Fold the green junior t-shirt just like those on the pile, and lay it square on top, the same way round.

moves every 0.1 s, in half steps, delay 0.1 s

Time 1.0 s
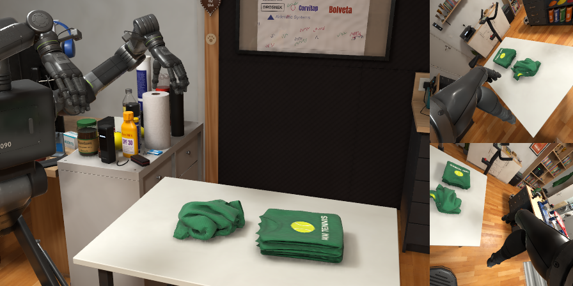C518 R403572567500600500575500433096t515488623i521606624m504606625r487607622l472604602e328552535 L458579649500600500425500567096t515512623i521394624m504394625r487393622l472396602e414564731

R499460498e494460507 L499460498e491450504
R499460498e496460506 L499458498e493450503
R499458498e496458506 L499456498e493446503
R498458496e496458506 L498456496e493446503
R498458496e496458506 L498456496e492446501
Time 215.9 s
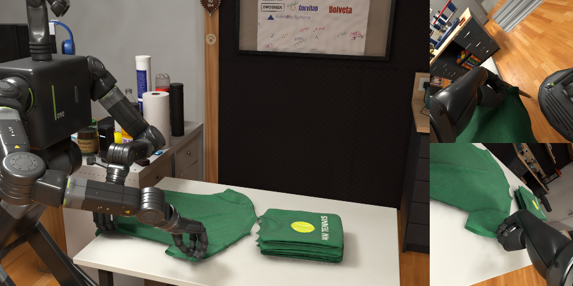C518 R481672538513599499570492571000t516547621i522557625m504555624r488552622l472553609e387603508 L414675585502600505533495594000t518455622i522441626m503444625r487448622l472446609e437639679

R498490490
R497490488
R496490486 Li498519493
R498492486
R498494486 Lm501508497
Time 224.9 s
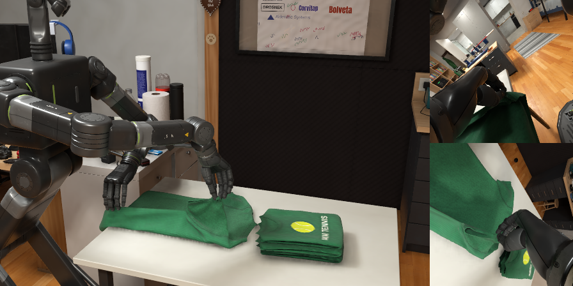C518 R499651583515591462532532589000t516547620i522557625m504555624r488551622l472553609e421587537 L417664596488593465530537588000t514450621i520444626m503444626r487451621l472449609e433636709

R509528531491492500500 L501510513490500502500
R506528528491492500500 L501508513493500503500
R506526524492492501500 L500506511493500503500
R506528519494492501500 L501508508495498502500i499518492
R504528518494494501500 L501510508495498502500
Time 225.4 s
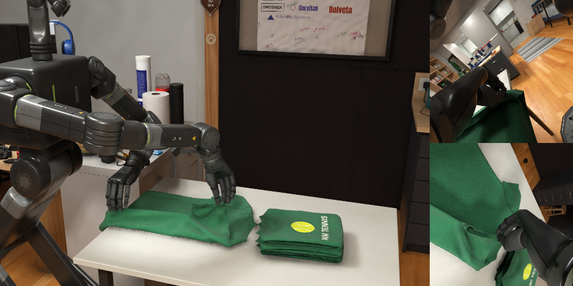C518 R502658590516589456524539589000t516547620i522557625m504555624r488551622l472553609e426589548 L418667599486590458529544585000t513450621i520444626m503444626r487451621l472449609e431634715

R502524514494494501500 L501508506494500501500
R503522512496494500500 L500506504
R501520508496494500500 L500506504496500502500
R501520508496496500500 L500506504496500502500
R501518506496496500500 L497506503496500502500
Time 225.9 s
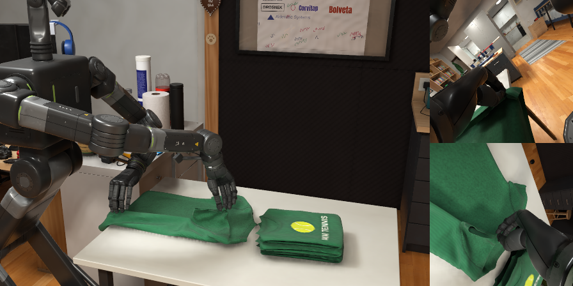C518 R503666593518586453519544588000t516547620i522557625m504555624r488551622l472553609e428594557 L419669601485588454528548583000t512450621i518444626m503444626r487451621l472449609e429633719

R498518505496496500500e500520520 L497504503496500502500
R497510503e497518512
Re498508505 L497500499
hold
L497500499
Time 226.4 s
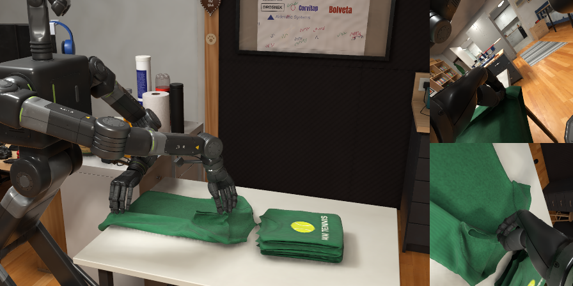C518 R503669594519585451518546587000t516547620i522557625m504555624r488551622l472553609e428596560 L419670601484587453528550582000t512450621i518444626m503444626r487451621l472449609e429633719

hold
hold
hold
R497498497 L497498497
hold
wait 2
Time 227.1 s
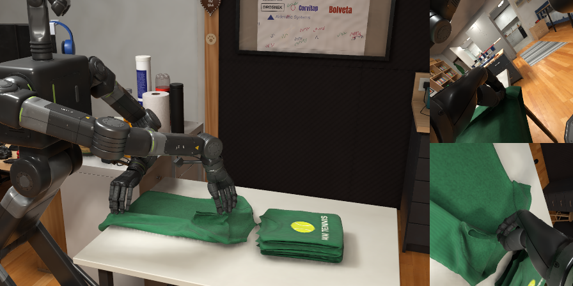C518 R503669594519585451518546587000t516547620i522557625m504555624r488551622l472553609e428597560 L419670601484587453527550582000t512450621i518444626m503444626r487451621l472449609e429633719

R496498502498500501500 L498500501497500499500
R496500506496500502500 L500500504496500500500
R495500509494500501500 L501500506496500502500
R494500511491500500500 L501500506496500502500
R495500509491500500500 L501500506495500502500
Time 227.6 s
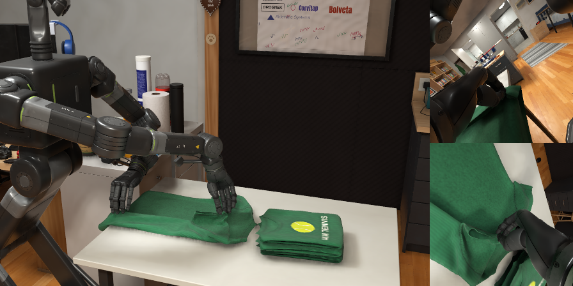C518 R503669595518584448517549585000t516547620i522557625m504555624r488551622l472553609e428596562 L419671602484585451527552581000t512450621i518444626m503444626r487451621l472449609e428633720

R496500511492500501500m501493497 L499500507495500502500
R493502510492500501500e502508519 L500500509496500500500
R492502512491498500500e499512518 L501502508496500500500
R493502510493498499500 L501502508495502502500
R495500509494500501500 L501500506495502502500
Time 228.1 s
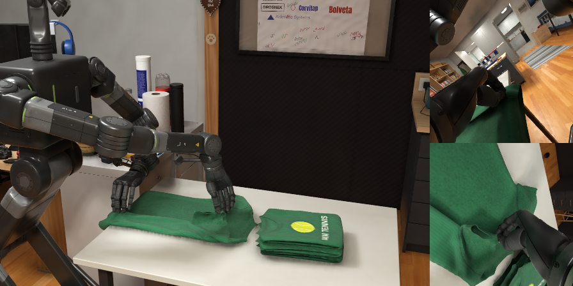C518 R502670599519579442516556581000t516548620i522557625m504555624r488551622l472553609e428598567 L420671605482582446527557578000t511450621i518444626m503444626r487451621l472449609e425633723

R495504509492500501500 L501500506496500502500
R496502511494500501500 L498500505496500502500
L497500503
R496498500
L499498498
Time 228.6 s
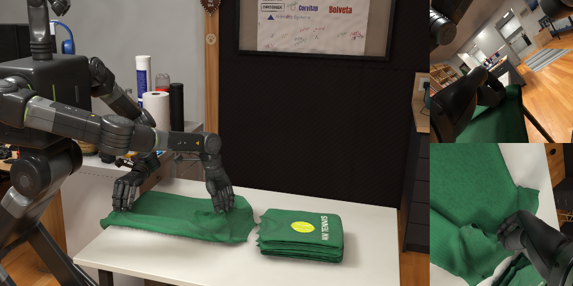C518 R501671600518577439516559579000t516548620i522557625m504555624r488551622l472553609e429598571 L420671606481581444526559576000t511450621i518444626m503444626r487451621l472449609e423634724

hold
hold
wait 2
Rt502516492i498484494r500501500 Lt507483491i502517493m502510495l500499500
Rt501506498i498490497m500496499r500503500l500503500 Lt505494497i502510496m502506497r500497500l500496500
Rt500494502i499497499m500500501r500505500l500505500 Lt503507502i501503499m501502499r500493500l500495500
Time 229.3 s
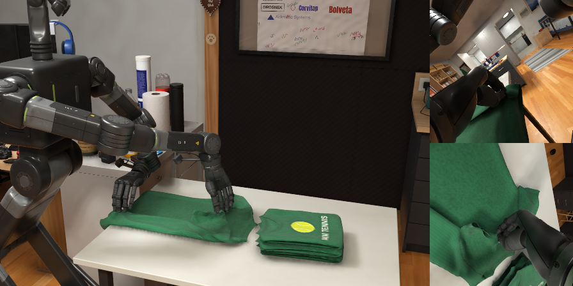C518 R501671600518577439516559579000t516547621i522557626m504555624r488551622l472553609e429598571 L420671606481581444526559576000t513451621i521444626m503443626r487451621l472448609e423634724

Rt500491504i500499500m500501501r500505500l500505500 Lt502512504i500499500m501500499r500493500l500495500
R498498501t500488503i500501499m500504500r500505500l500505500 Lt503515504i500497500m500498499r500493500l501494500
Rt500490502i500502500m500503500 L498498501t502511502i500496500l500495500
Rt500496500 Lt500504500i500498500m500498500
Rt499500500
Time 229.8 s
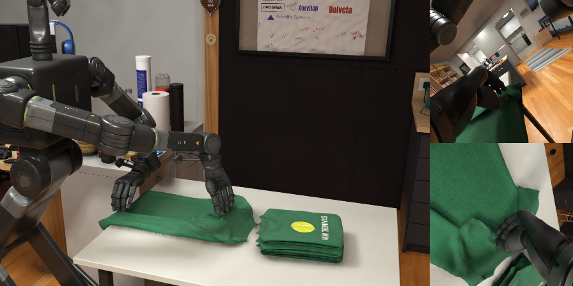C518 R501671600518577439516559579009t515534625i521558625m504558625r488558621l472560609e429598571 L420671606481581444526559576010t516467625i521441625m504441625r487441621l472440609e423634724

Rt500499500i500502500m500502500r500502500l500502500 Lt500501500i500498500m500498500r500498500l500497500
Rt500499500 Lt500501500m500498500
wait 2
R498496501t500498500i500502500m500502500r500503500l500503500 Lt500503500i500497500m500497500r500497500l500498500
L498498501
Ri500502500r500502500 Lt500502500i500498500l500498500
R499498498
